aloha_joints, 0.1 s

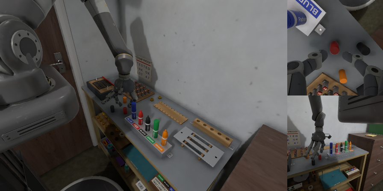R joints -44 53 -29 122 -101 -31 17, 455 139 73, -3 3 -100, -61 79 5, 32, tips 0 -29 176, 30 122 160, 0 26 178, -30 122 159. Torso joints 913. Base. Camera 80 -430 584, 57 61 -55, 74 -67 2
[-0.775, 0.929, -0.503, 2.124, -1.767, -0.542, 0.303, 0.21, 0.000, -0.029, 0.176, 0.030, 0.122, 0.160, 0.000, 0.026, 0.178, -0.030, 0.122, 0.159, 0.913, 0.000, 0.000, 0.000]

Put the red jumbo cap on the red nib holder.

[-0.760, 0.949, -0.483, 2.115, -1.745, -0.527, 0.275, 0.21, 0.000, -0.029, 0.176, 0.030, 0.125, 0.156, 0.000, 0.026, 0.178, -0.030, 0.126, 0.156, 0.913, 0.000, 0.000, 0.000]
